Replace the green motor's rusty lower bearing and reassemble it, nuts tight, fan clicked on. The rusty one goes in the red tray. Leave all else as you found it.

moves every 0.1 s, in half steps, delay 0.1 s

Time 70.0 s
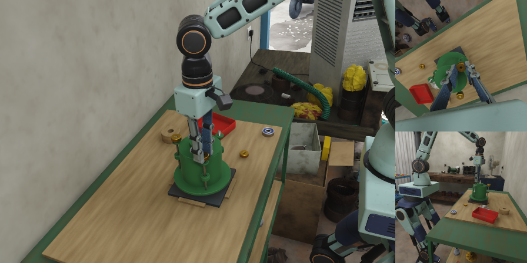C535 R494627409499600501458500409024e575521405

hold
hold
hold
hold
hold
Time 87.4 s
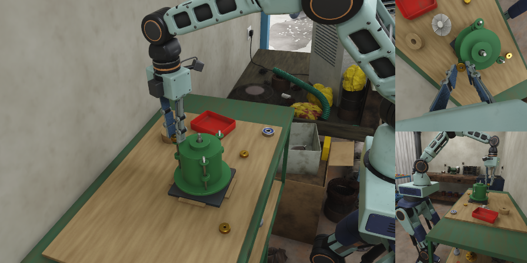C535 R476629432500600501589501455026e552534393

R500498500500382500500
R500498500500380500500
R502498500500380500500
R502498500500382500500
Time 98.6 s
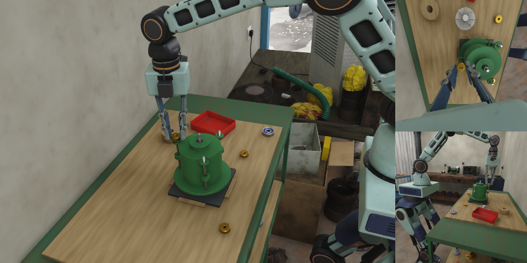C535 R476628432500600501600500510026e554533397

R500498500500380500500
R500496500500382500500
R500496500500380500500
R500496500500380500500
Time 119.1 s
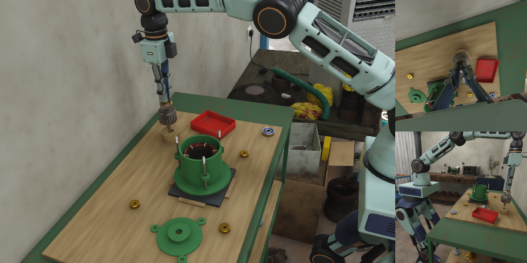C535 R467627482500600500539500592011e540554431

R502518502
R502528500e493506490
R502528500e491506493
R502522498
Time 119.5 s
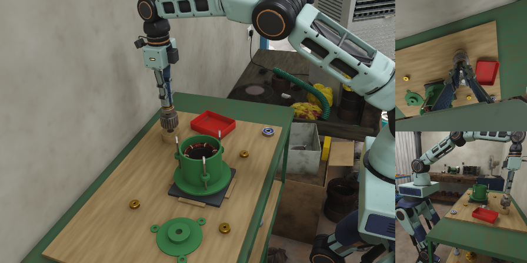C535 R467633482500600500539500592011e539555430

R502514500
R502512500
R500508500
hold
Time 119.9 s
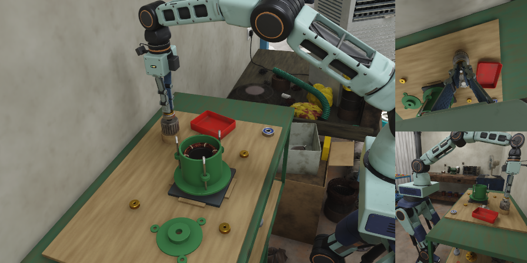C535 R467637482500600501539499592011e538556429

hold
R502500500500500500525
hold
R502498500
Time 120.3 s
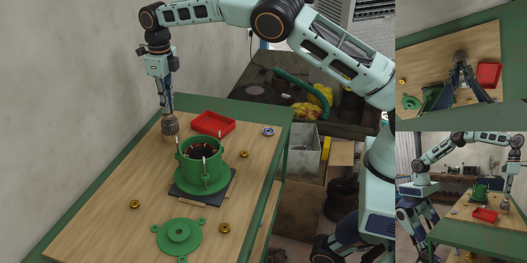C535 R467637482499600501539499592020e538556429

R502498500
R500486498
R502472496
R509458483
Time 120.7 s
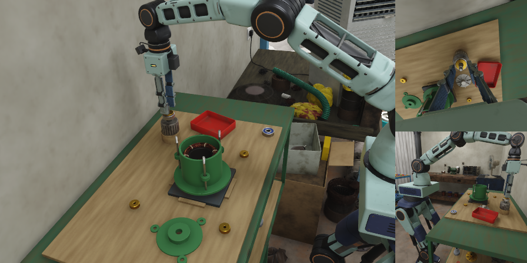C535 R468633482500600501539499592036e539555429

R517454463
R527468434
R536486413500500500540
R542494407500500500540
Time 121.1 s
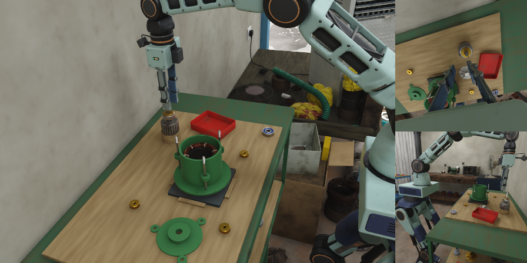C535 R473627469499600501539499592038e546542419

R544494407500500498540
R542494407500500498540
R541494405500500498540
R543494403498500498540
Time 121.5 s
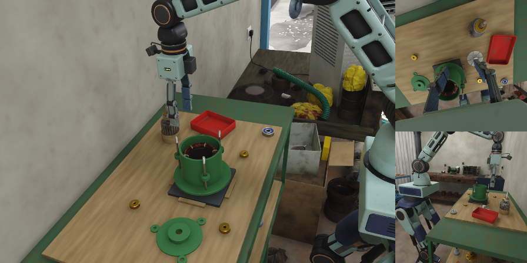C535 R483626445499600502539499592096e558530407

R542494409498500498540
R538498413
R535506421
R522532448
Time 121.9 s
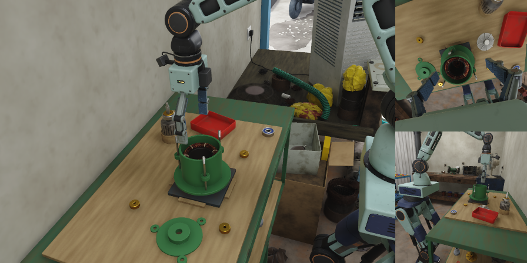C535 R491627427499600501539499592128e568523400

R512558473
R503568490
R500560498
R500548502
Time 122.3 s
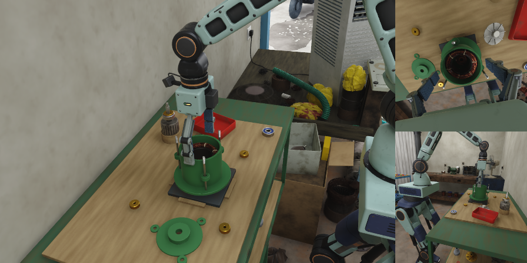C535 R492639425500600501539499592128e565525400

R500532502
R500518500
hold
hold
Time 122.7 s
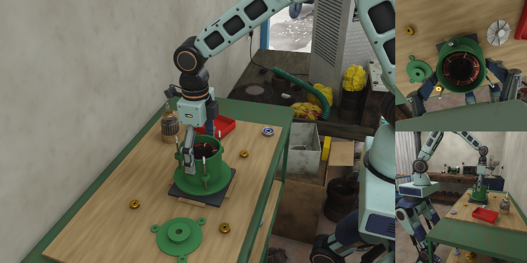C535 R492644425500600500539500592128e563527400

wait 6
R498500500
hold
R500502500
hold
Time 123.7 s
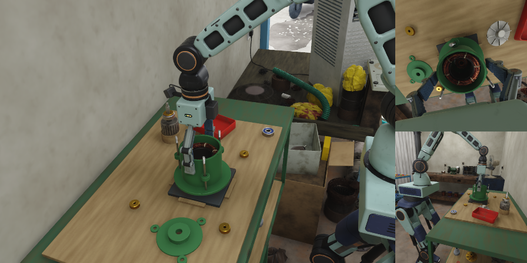C535 R491643425500600501539500592128e562527400

hold
hold
R502500502500500500469
hold
hold
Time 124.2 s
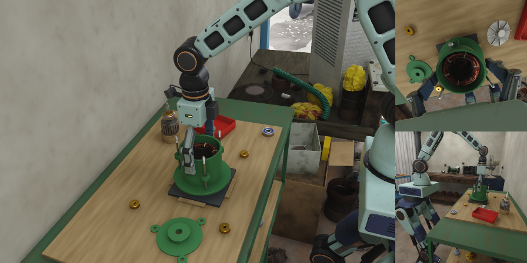C535 R492644426500600500539500592121e563527400

hold
hold
hold
R500498500
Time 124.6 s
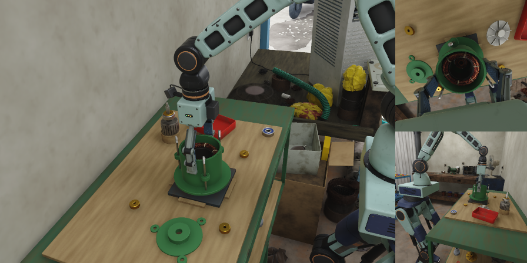C535 R492644426500600500539500592111e563527400

R500490500
R500476500
R500444500
R498410502
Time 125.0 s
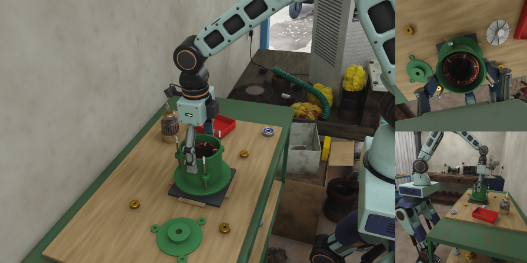C535 R492640426500600500539499592111e565526400

R500390502e544478493
R500374502
R492380503
R481402509
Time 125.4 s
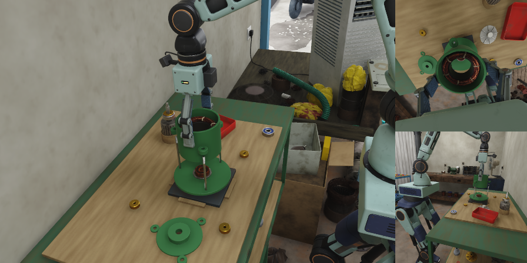C535 R491614426500600500539500592111e572522399

R452444523
R420470538
R403488547
R397492549
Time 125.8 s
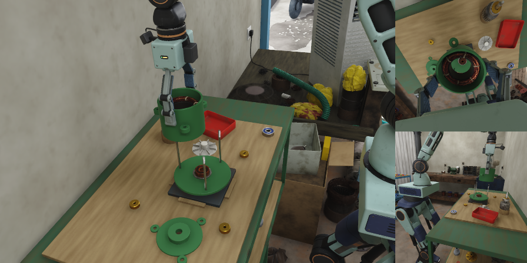C535 R473610435502600500539500592111e558530403

R401490547
R405490545
R426510535
R450534524
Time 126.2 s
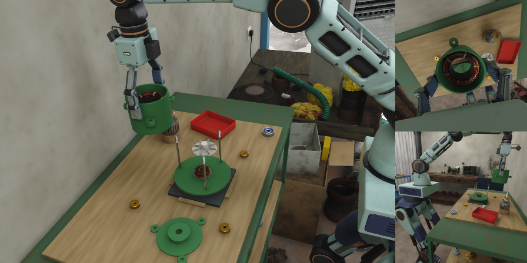C535 R456614444501600500539499592111e539548412

R475562510
R490584503
R500598498
R502598498
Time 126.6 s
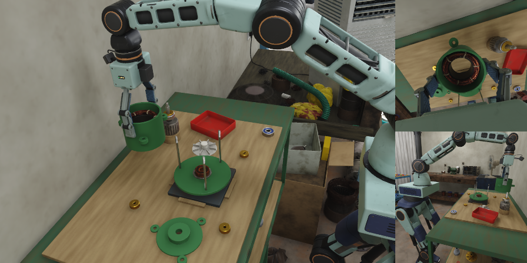C535 R453635445500600500539500592111e535553412

R502584498
R502568498
R500546500e489516491
R502530500e491512493
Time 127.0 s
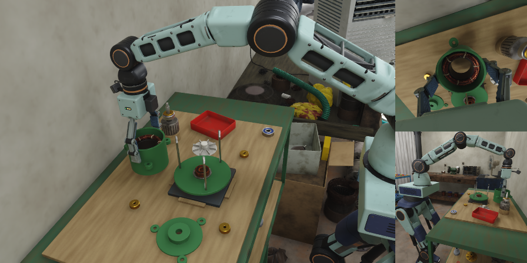C535 R453651445500600500539500592111e532557411

R502510500
R504496500
R502490500
hold
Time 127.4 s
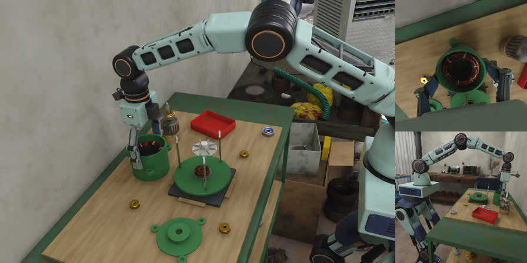C535 R453653445500600500539500592111e532558411

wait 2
R502498500500500502517
hold
R502500500500500500500
hold
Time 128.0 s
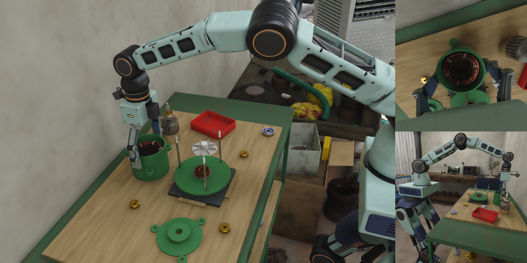C535 R453653445499600501539500592129e532558411

hold
hold
R502492500
R500476500
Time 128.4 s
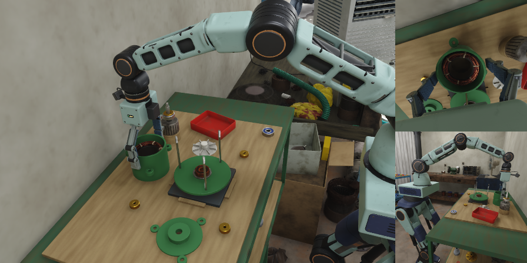C535 R454653445499600501539500592129e532558411

R500448500
R502418500
R504400500
R506400498
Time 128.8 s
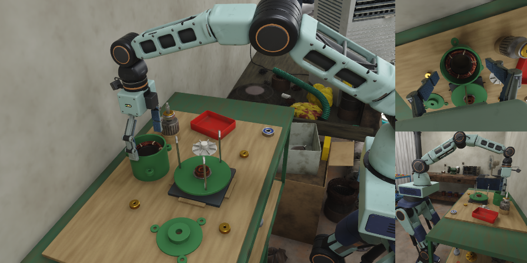C535 R454639444499600501539500592129e535553411

R523420488
R552454474
R579480460500500498460
R593494453500500498460
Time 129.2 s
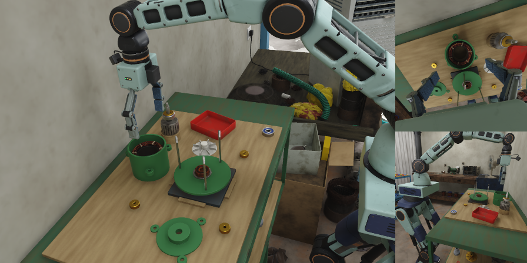C535 R464625439499600501539500592128e545540406

R601500451500500500460
R603500451500500500460
R593508455500500498460
R572524465500500496462
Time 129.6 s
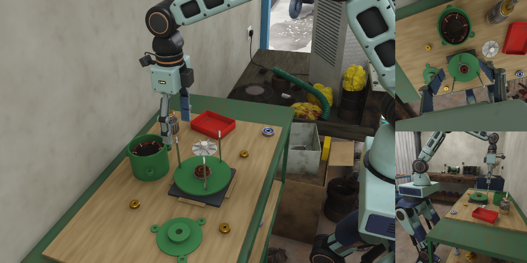C535 R483625430498600501539500592085e565525400

R548552477
R521582490e481510491
R504596498e459522493
R500590500e458524497
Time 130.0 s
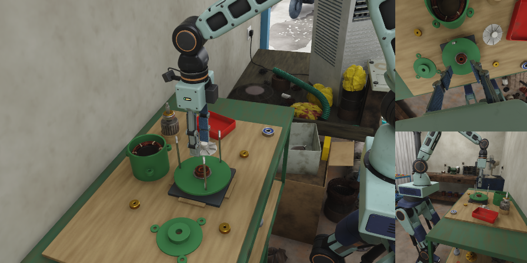C535 R492638426499600501539499592055e564526399

R500568500
R500548500
R500530500
R500514500
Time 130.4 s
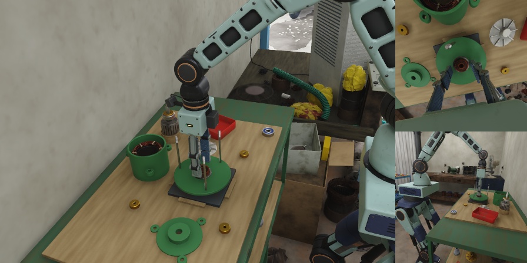C535 R492652426500600501539499592055e558530399

hold
hold
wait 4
R500500502
R500500502500500500473
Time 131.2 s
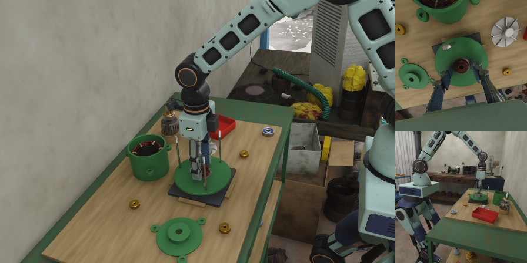C535 R492653426500600501539499592055e558530399

hold
hold
hold
hold
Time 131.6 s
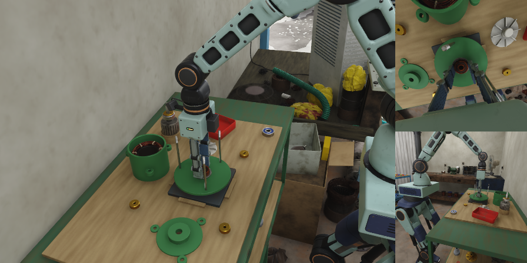C535 R492653426500600501539499592039e558530399

hold
R500500500500496500500
R500496500500480500500
R500492500500464500500
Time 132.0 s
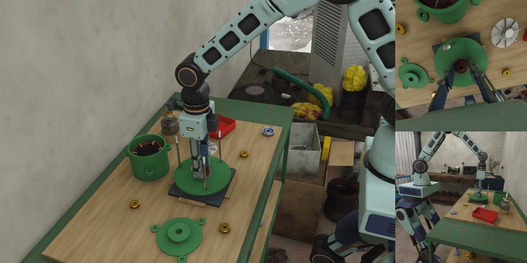C535 R492653426500600501530499595039e558530399

R500490502500456500500
R500484500500456500500
R500474500500472500500
R502464500
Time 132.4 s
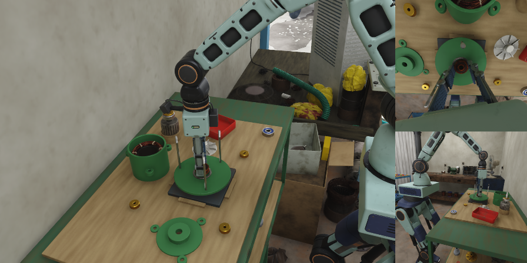C535 R492649426500600501505499600039e560528401

R500440502
R500414500
R500400500
R502402502
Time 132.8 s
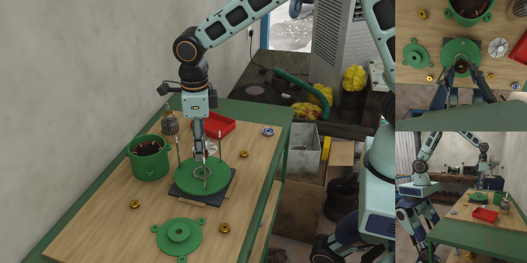C535 R492632426499600501505499600039e568524401

R503418514
R504438534
R508468564500506500500
R512492587500512500500
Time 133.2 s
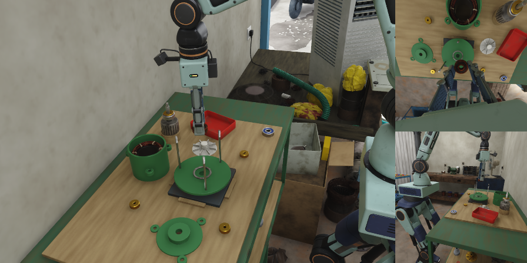C535 R493619436500600501508499600039e572522403

R515502599500518500500
R515504601500524500500
R514506589500528500500
R511514577502528500500
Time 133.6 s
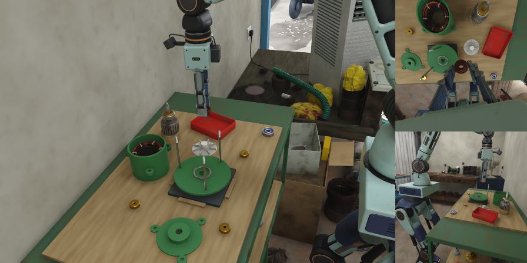C535 R496620455500600500523500597039e568524410

R509532572502526502500e473516518
R509550576502526502500
R511560577500526500500
R514564581500526500500
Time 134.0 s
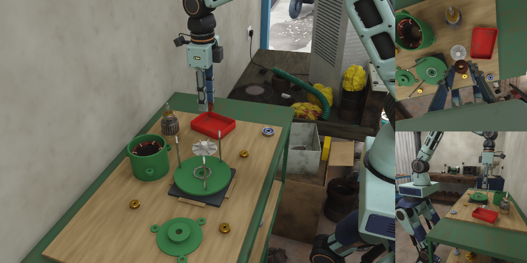C535 R499629471500600500542500591039e561529415

R512564579500526502500
R511564577502526502500
R509562572502520500500
R508560564502514500500
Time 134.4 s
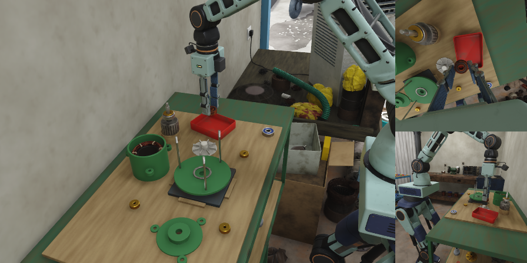C535 R502645490500600500559500581039e554537425

R507550540500508500500
R503534518
R500518504502500502500
hold
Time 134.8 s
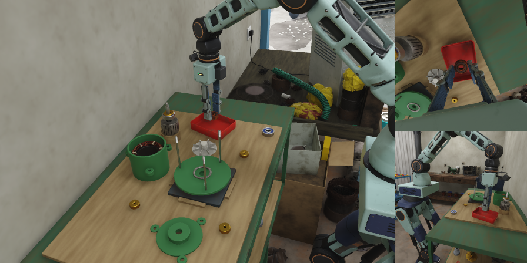C535 R503652493499600501561500579039e551542430

hold
hold
hold
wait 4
R500510500
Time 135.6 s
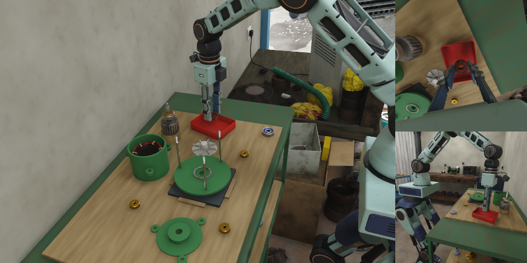C535 R503652493499600501561500579039e551542430

R500524500
R500536500
R500540500
R500532500
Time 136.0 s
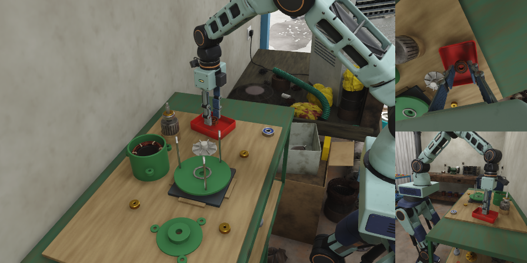C535 R503660493500600501561500579039e549544431

R500520500
R500508500
hold
hold
